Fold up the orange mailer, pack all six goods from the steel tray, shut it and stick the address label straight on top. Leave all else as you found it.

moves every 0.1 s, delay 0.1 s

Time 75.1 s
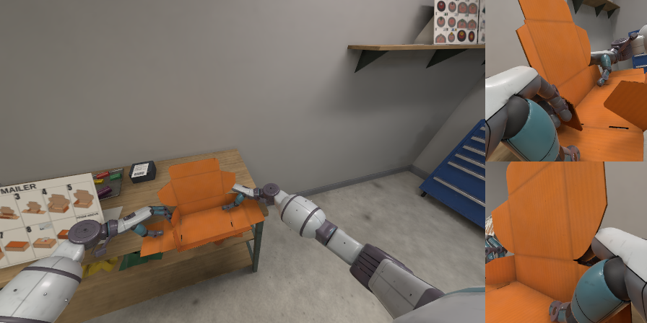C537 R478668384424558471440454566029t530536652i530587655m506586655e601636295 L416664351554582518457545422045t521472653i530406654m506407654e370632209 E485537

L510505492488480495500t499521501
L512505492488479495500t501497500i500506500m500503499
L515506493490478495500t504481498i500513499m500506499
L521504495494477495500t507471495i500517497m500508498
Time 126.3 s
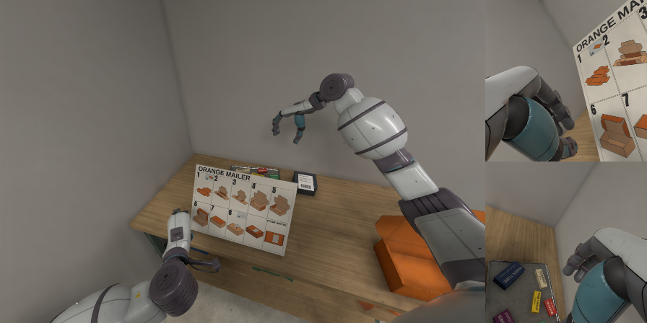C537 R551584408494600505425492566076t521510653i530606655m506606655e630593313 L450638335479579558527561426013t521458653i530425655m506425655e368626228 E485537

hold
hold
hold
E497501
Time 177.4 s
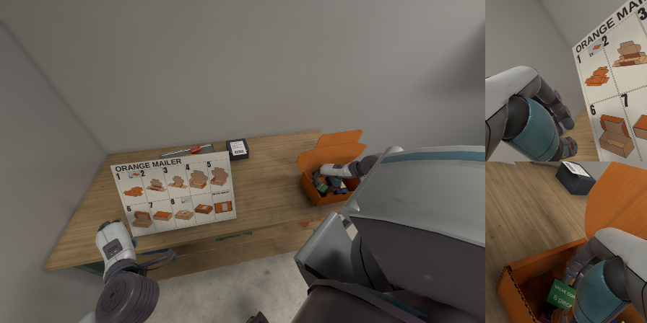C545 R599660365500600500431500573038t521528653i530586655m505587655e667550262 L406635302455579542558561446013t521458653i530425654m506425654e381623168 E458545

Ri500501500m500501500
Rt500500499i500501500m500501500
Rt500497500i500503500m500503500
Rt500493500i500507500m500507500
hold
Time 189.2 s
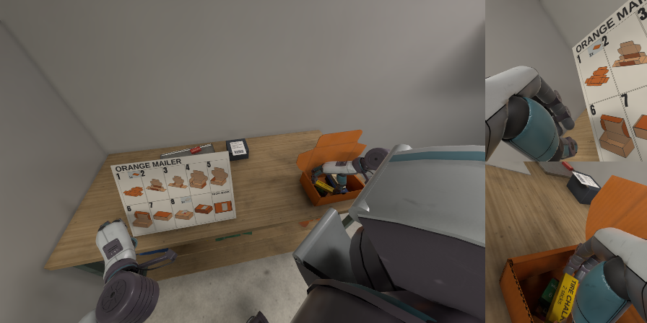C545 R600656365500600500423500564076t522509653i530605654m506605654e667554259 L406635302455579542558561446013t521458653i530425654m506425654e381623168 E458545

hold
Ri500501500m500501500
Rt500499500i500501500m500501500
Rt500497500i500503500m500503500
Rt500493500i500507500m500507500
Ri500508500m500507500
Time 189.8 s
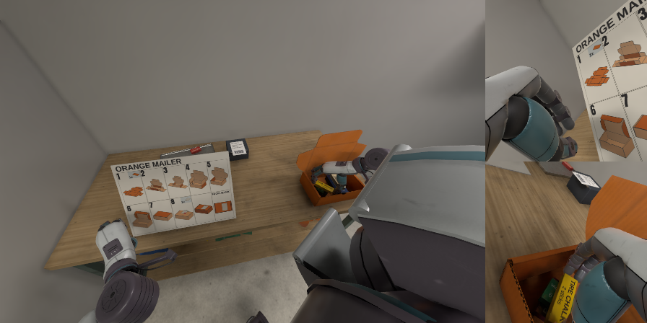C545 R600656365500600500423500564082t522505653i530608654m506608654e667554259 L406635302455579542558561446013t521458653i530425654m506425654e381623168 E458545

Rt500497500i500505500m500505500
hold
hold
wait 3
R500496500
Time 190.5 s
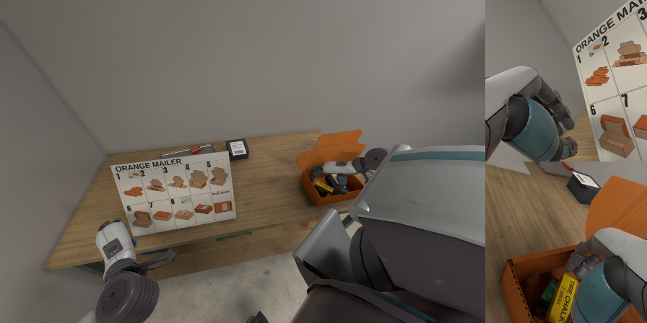C545 R600656365500600500423500564093t522501653i530615654m506614654e667554259 L406635302455579542558561446013t521458653i530425654m506425654e381623168 E458545

R499489499
R494474496500499500500
R487462494501498500500t500502500i500497500m500498500e501485490
R473464491501495499500t500505500i500494500m500495500e500487498
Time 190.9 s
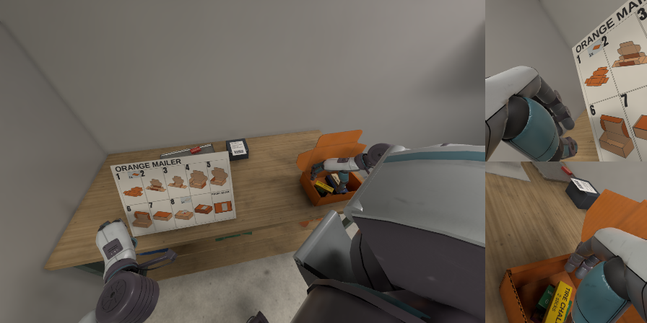C545 R598646363500600501422500563092t522501653i530614654m506614654e667550256 L406635302455579542558562446013t521458653i530425654m506425654e381623168 E458545

R458474489501492499500t500505500i500494500m500495500e500490510
R447483489501490499500t500501500i500499500m500499500e499494523
R441488492501488499500t500505500i500496500m500499500e499497534
R440491500501488499500t500501500i500499500m500499500e496500546
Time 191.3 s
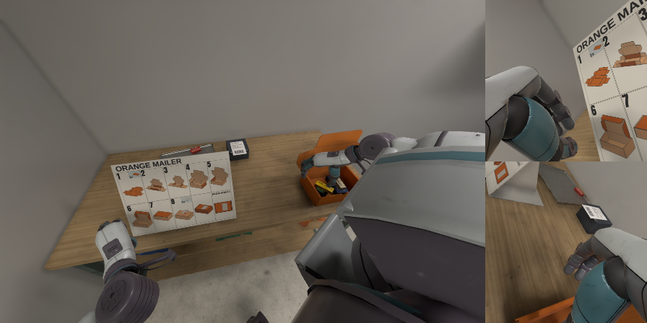C545 R576637359502600503414501551083t522506653i530609654m506610654e667546265 L406635302455579542558562446013t521458653i530425654m506425654e381623168 E458545

R441492509502488500500t500502500i500498500e492504555
R442493519502488500500i500501500m500499500e487505564
R443493526502488500500m500499500e482504570
R444495530501488500500e476504572
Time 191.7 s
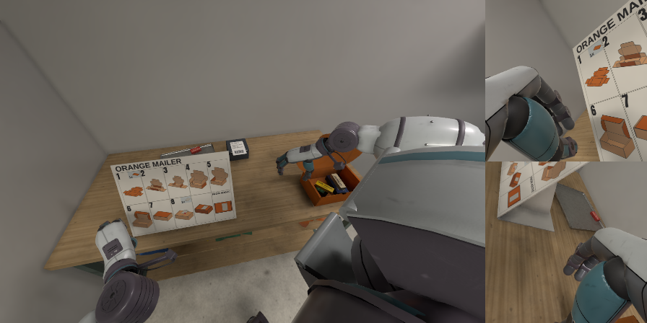C545 R551633367503600506406501534080t522507653i530608654m506609654e662548292 L406635302455579542558561446013t521458653i530425654m506425654e381623168 E458545

R444494532502488500500e472500570
R444495532502488500500e467498568
R445494532503488500500e463495564
R446496533503488500500e459495561
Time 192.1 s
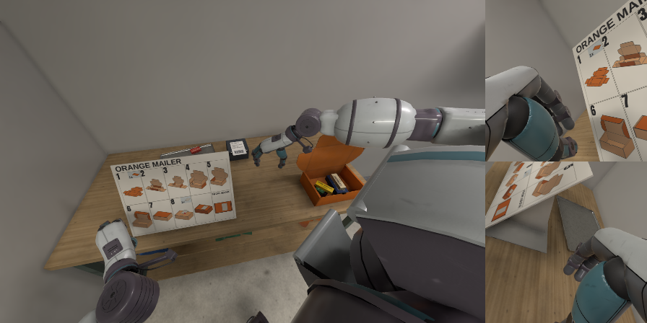C545 R527631381502600509401501517080t522508653i530608654m506609654e647547322 L406635302455579542558562446013t521458653i530425654m506425654e381623168 E458545

R447497535502489500500
R448498537502489501500
R448498537503488501500
R448499537503488501500
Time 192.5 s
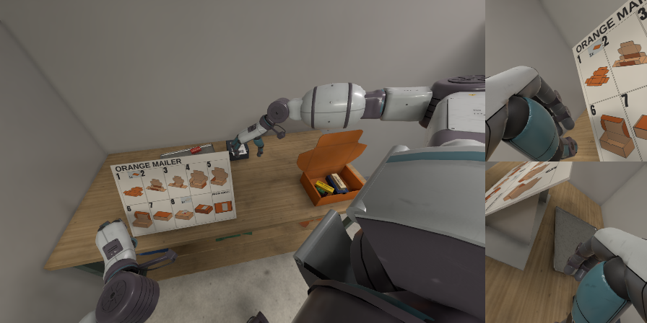C545 R504630397500599512400500499080t522508653i530608654m506609654e627544346 L406635302455579542558562446013t521458653i530425654m506425654e381623168 E458545

R448500537503488500500e444493542
R448502536503488500500e442494538
R447504535503489501500e442498533
R447511532503489501500e441505529
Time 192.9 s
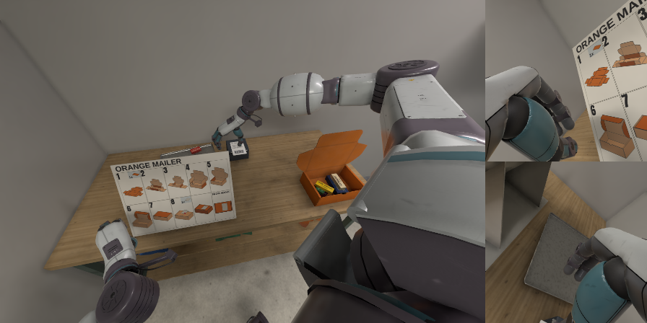C545 R481631413497599515402500481080t522508653i530608654m506608654e602543363 L406635302455579542558562446013t521458653i530425654m506425654e381623168 E458545

R447514530503488501500e439510525
R447517529503488501500e437515521
R446517529503489501500e434518517
R446519529503489501500e431522513
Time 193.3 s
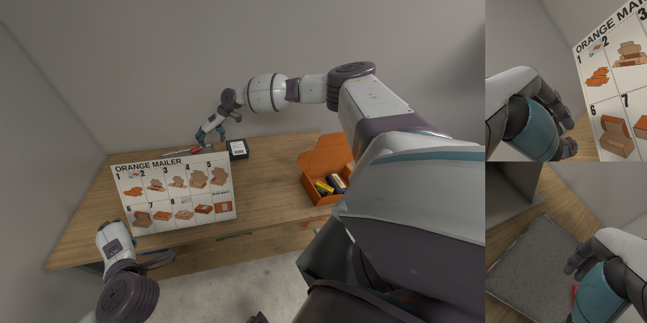C545 R457637427493598517407500463080t522508653i530608654m506608654e573549373 L406635302455579542558562446013t521458653i530425654m506425654e381623168 E458545

R447518528503489501500e428524508
R450517527503489501500e428524502
R453515526503490501500e426522497
R468513518502493500500e443517494
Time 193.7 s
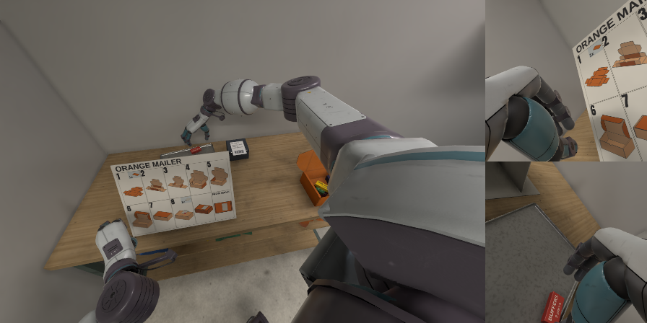C545 R435644439488598518415499448080t522508653i530608654m506608654e540559375 L406635302455579542558562446013t521458653i530425654m506425654e381623168 E458545

R486506507
R499499503502500500500
hold
R503501500
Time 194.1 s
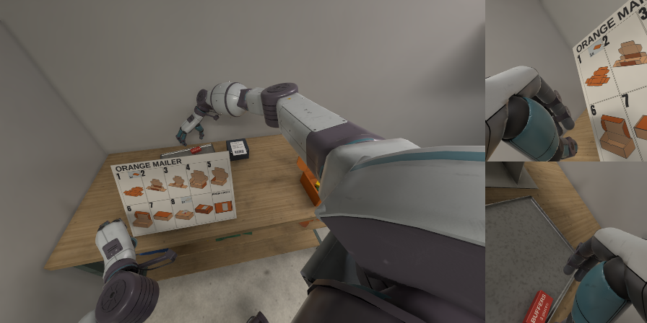C545 R431646441488598519416500446080t522508653i530608654m506608654e533561374 L406635302455579542558562446013t521458653i530425654m506425654e381623168 E458545

R501510502501503500500
R500526504501506501500
R500535504501505501500
R501531503501503500500i500499500
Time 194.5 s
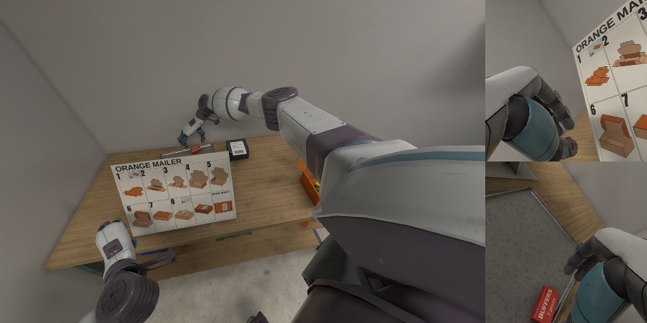C545 R432655442489597520413500451080t522508653i530608654m506608654e533567373 L407635302455579542558561446013t521458653i530425654m506425654e381623168 E458545

R500523501501502500500t500504500i500495500m500496500e494510497
R500519499t500507500i500492500m500493500e494508497
R500512499t500510500i500490500m500490500
Rt500511500i500490500m500489500
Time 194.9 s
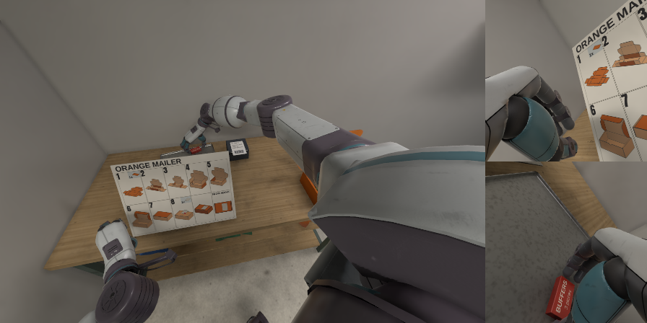C545 R432663442489597521412500452066t522514653i530600654m506602654e531571372 L406635302455579542558562446013t521458653i530425654m506425654e381623168 E458545

Rt500510500i500495500m500495500
Rt500498500i500500501m499500500
Rt500503500i500497500m500499500
Rt500509499i500493499m500496499
Rt501514499i500491499m500495499
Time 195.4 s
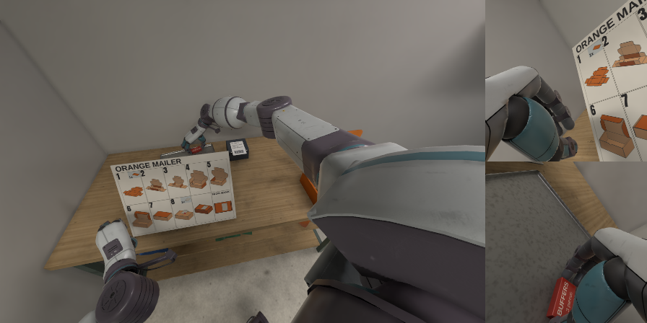C545 R432663442489597521412501452057t522518653i530595655m506597654e531571372 L406635302455579542558561446013t521458653i530425654m506425654e381623168 E458545

Ri500492499m500496499
Rt501515498i500490499m500494499
R500488500
R500468500
R506456498i499488498e525471509
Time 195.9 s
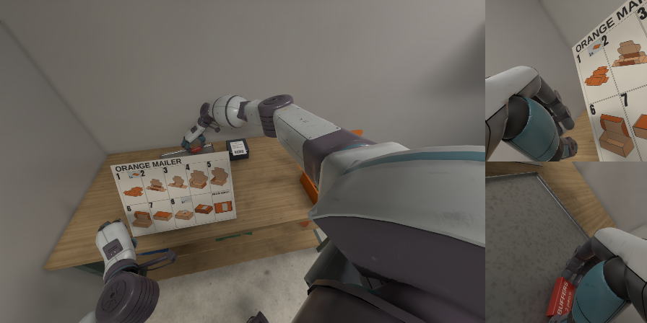C545 R432657442489597522412501453055t522520653i530596655m506594654e534567372 L407635302455579542558561446013t521458653i530425654m506425654e381623168 E458545

R515459491e535470508
R528469484499501500500e549474506
R539475479499503500500e561476502
R549483474499503500500e568479497
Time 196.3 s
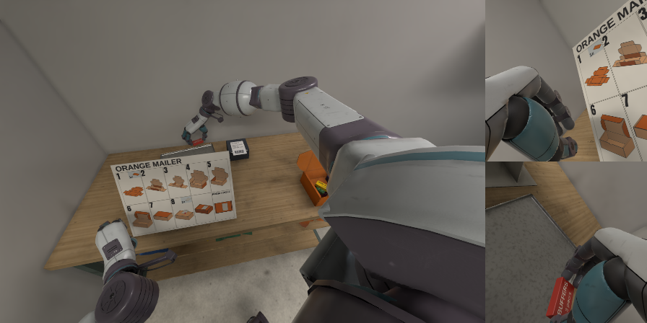C545 R443642436490597522411501455055t522519653i530595655m505593654e554555375 L407635302455579542558561446013t521458653i530425654m506425654e381623168 E458545

R554485470499503501500e571481493
R556486468499503500500e570484488
R556487468499503500500e567487483
R555487468499503500500e564488479
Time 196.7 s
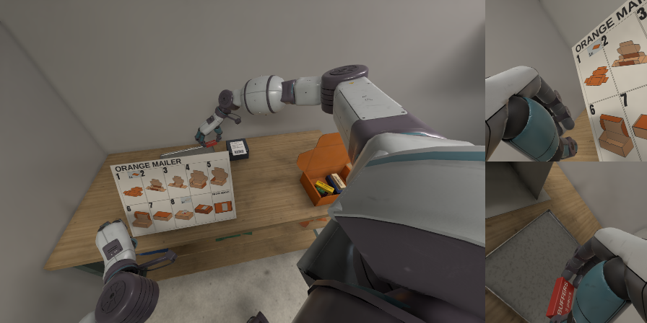C545 R466636423490597523409501459055t522519653i530595655m505593654e584547370 L406635302455579542558561446013t521458653i530425654m506425654e381623168 E458545

R555489468499503500500e562491476
R555494466498503500500e559495473
R555495465498503500500
R554496464499503499500
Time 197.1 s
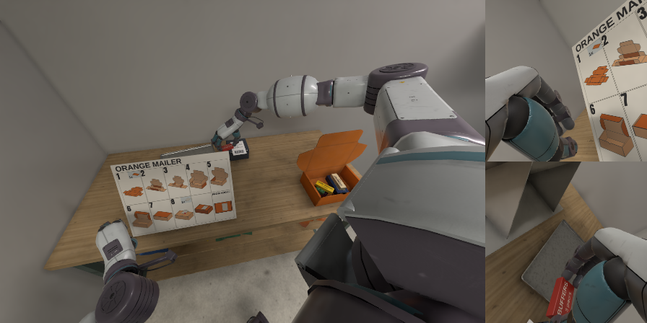C545 R489632408491597523407500464055t522519653i530595655m505593654e611544358 L406635302455579542558562446013t521458653i530425654m506425654e381623168 E458545

R554500462499503499500
R553500462499504500500
R553500462499504500500
R554501463499503499500
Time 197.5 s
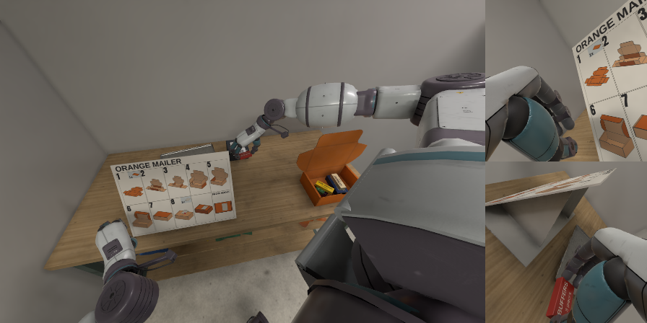C545 R512631391492597524405500469055t522519653i530595655m505593654e634545339 L406635302455579542558561446013t521458653i530425654m506425654e381623168 E458545

R554502464499503499500e545503447
R554503465499503500500
R555504466499503500500
R557505467499503499500
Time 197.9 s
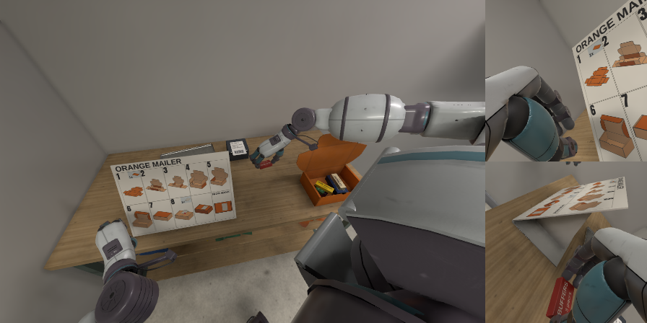C545 R535632376493597524404500474055t522519653i530595655m505593654e652545314 L406635302455579542558561446013t521458653i530425654m506425654e381623168 E458545

R556505468499504499500e530499436
R556505470499504500500m501498500e526501433
R557505472499503500500e521500434
R559505480499503499500e516499439
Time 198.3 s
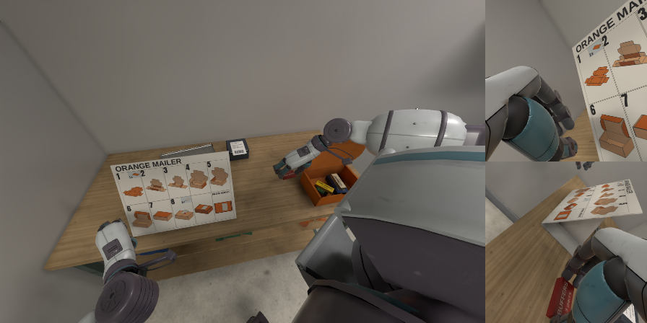C545 R560634362494597524402500479055t521519653i530596655m506594654e664545285 L406635302455579542558561446013t521458653i530425654m506425654e381623168 E458545

R559505490499504499500e510501448
R561506501499504499500e506504459
R562506511499503499500e503507471
R563506516500503500500
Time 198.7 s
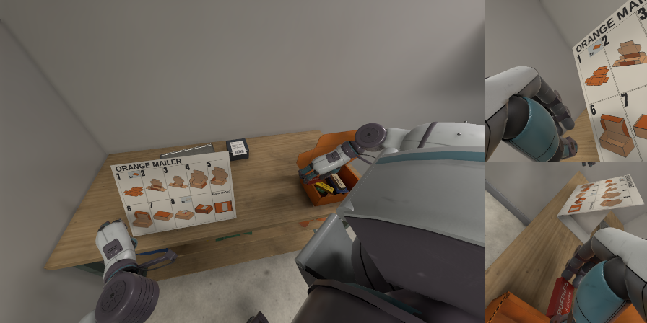C545 R586636361496597524401500484055t521519653i530596655m506594654e667548266 L406635302455579542557562446013t521458653i530425654m506425654e381623168 E458545

R563507518500504499500
R561507518500504499500
R557508518500503499500
R545515517500503499500
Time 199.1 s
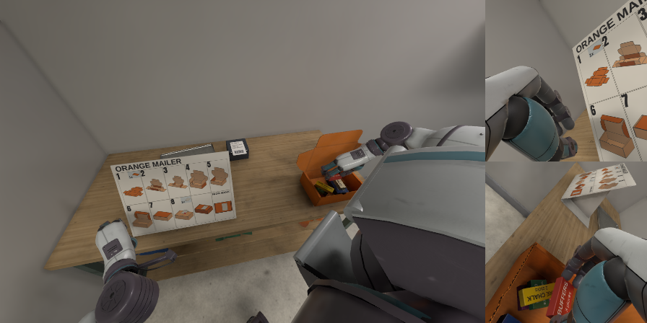C545 R615640369496597525401499489055t521519653i530595655m506594654e667551260 L406635302455579542558561446013t521458653i530425654m506425654e381623168 E458545

R528524514
R513526510
R505522505
R501514502
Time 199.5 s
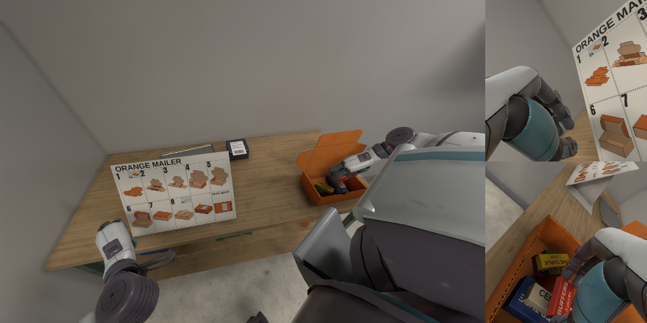C545 R620650372497597524400499490055t521519653i530596655m506594654e666555264 L406635302455579542558561446013t521458653i530425654m506425654e381623168 E458545

R500506500
hold
hold
Ri499489498
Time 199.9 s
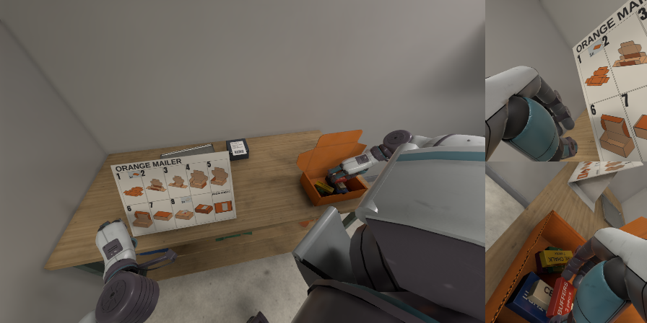C545 R620651372497597525400500490055t521519653i530595655m506593654e666556265 L406635302455579542558561446013t521458653i530425654m506425654e381623168 E458545

Rt501507499i500495499m500499500
Rt500499500i500501500m500500501
Rm500501500
hold
Rt500499500i500501500m500502500
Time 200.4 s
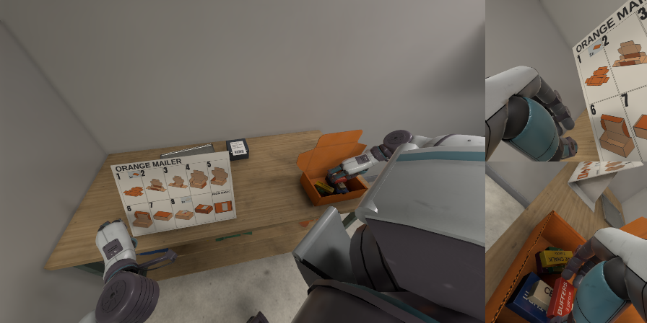C545 R620651372498597525400500490058t521517653i530597655m506594654e666556265 L406635302455579542558561446013t521458653i530425654m506425654e381623168 E458545

Rt500498500i500501500m500503500
Rt500495500i500505500m500507500
Rt500493500i500508500m500510501
hold
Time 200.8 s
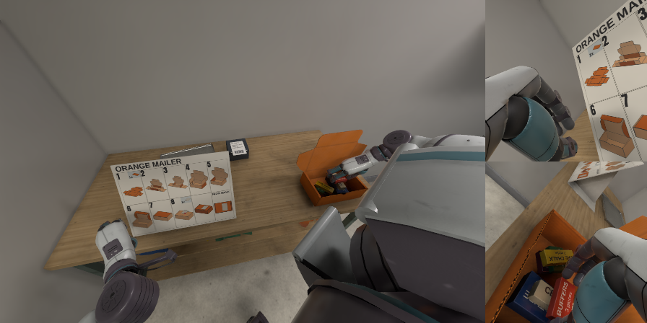C545 R620651372498597524400500490068t521513653i530602655m506601654e666556265 L406635302455579542558561446013t521458653i530425654m506425654e381623168 E458545

hold
hold
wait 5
R500492499
R500479498
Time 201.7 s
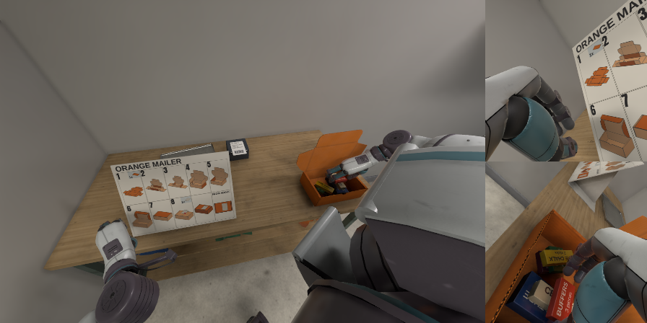C545 R620650372498597525400500490075t521510653i530606655m506605655e666555264 L406635302455579542558561446013t521458653i530425654m506425654e381623168 E458545

R501468497
R500461497
R500470498
R500487500
